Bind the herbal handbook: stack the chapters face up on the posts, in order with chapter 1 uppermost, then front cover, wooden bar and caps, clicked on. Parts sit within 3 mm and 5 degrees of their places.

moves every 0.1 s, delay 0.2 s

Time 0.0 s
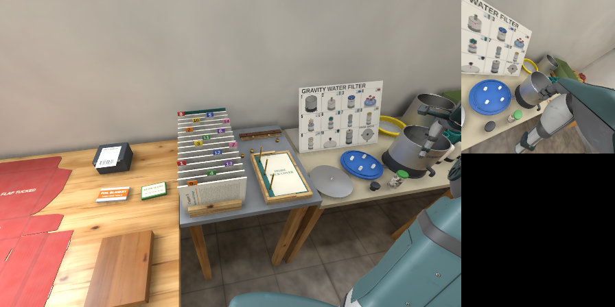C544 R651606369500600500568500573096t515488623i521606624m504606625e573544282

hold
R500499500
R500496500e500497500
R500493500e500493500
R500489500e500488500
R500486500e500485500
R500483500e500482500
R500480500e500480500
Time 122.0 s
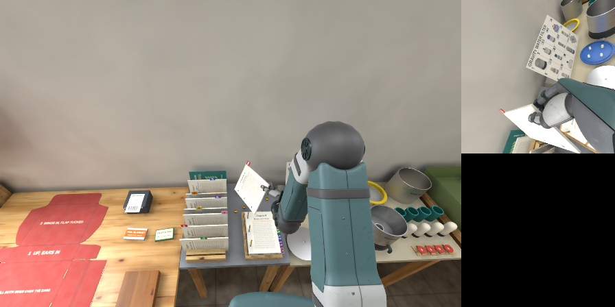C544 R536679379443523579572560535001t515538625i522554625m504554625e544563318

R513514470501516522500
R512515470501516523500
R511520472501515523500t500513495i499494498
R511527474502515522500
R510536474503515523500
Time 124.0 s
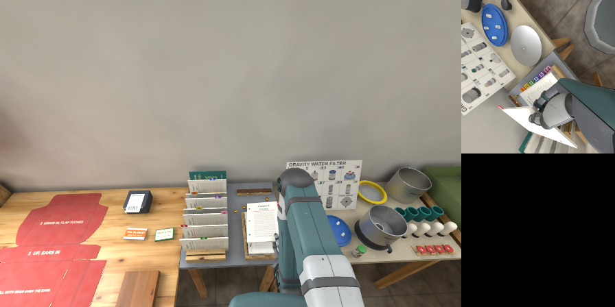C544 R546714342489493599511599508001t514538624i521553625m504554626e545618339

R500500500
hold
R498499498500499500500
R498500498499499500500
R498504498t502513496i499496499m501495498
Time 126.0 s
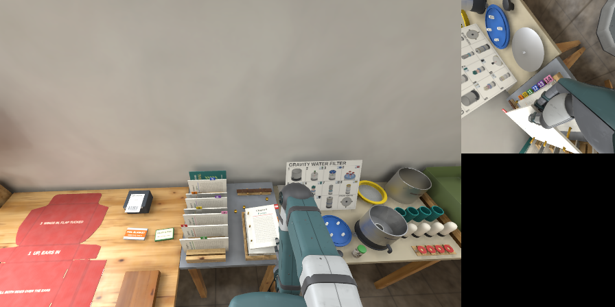C544 R550726343488485598520596517001t514538625i520555626m504554626e549634338

R500505500
R500510500
R500513499
R500513499t501510497i500495498m500497499
R500509495498500500500t500503499i500498499m500499499
R500505491494500500500t500499500i500501500m500501500
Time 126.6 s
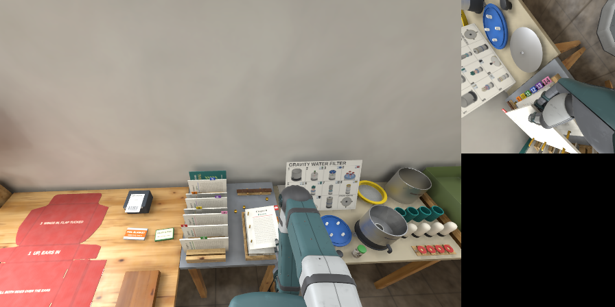C544 R550730343488485598520596517001t515538625i521555626m504554625e549637337

R501505489488500501500t500497500i500504500m500504500
R501507490483500501500t500496500i500504500m500505500
R501509492480500501500
R500511494480500501500m500502500
R500509496484500501500i499500500
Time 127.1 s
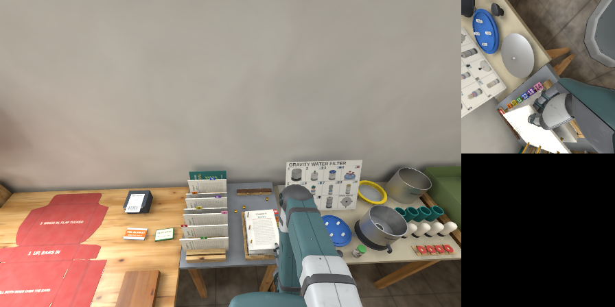C544 R550734339488500599520598502007t515535625i521559626m504557625e549634338

R500505496489500500500t500499500i500502500m500505501
R501500485
R501497476498501500500
R501497480i500499499m500501500
R501498492t501500500m500499500
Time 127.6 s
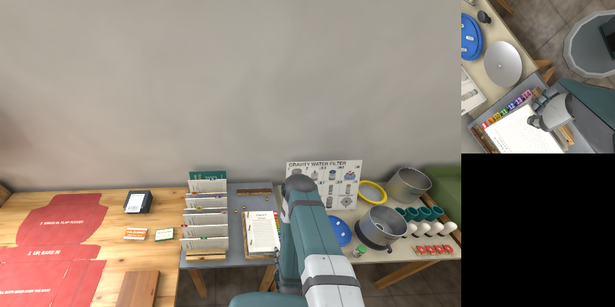C544 R551739335488523597519596479013t514533625i521562626m504561626e549625339

hold
hold
R500483504500497497500
R500465508500493494500
R499454513500489490500
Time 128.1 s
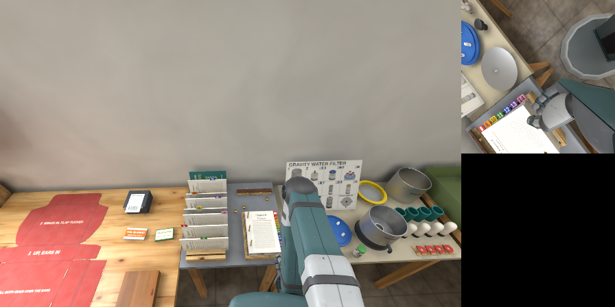C544 R551738330489524597519596478013t515533625i521561625m504561626e550627339

R496455516499485487500
R491465523499480484500
R486477529500476482500
R482485533500473481500
R480486534500472481500
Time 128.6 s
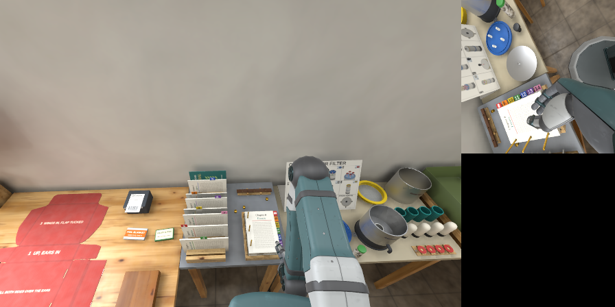C544 R549719337473529592540590484013t515533625i521561625m504561626e550602337

R478486533500472480500
R478485531500471480500
R477483530500472480500
R477481529500472481500
R476479527501472481500
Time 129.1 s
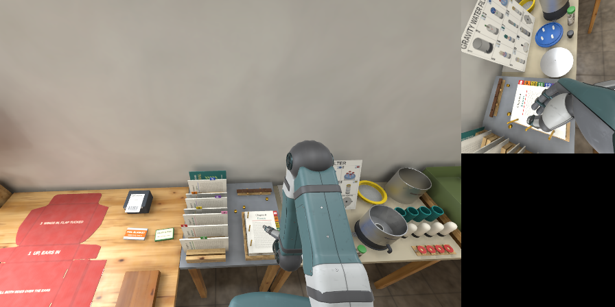C544 R536711354443546568572568515013t515533625i521561625m504561626e543582330

R476477524502471480500
R476476522502471480500
R476476520502472481500
R475481518502472481500
R473489515502471481500
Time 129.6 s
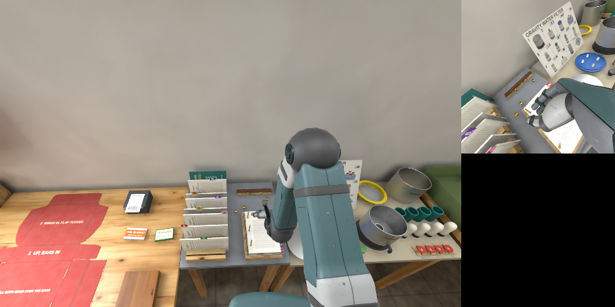C544 R526702365435564541575543550013t515533625i521561625m504561626e539570323

R470500513503471482500
R468510511504471482500
R467516509504470482500
R467517507504470482500
R467517505505471483500
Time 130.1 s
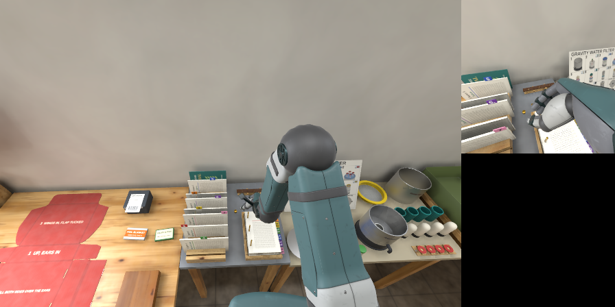C544 R511700372448585511546517587013t515533625i521561625m504561626e531568320

R468517504506472484500
R472515504505475486500
R478512503504480489500
R487507501502488494500
R495502500501496498500
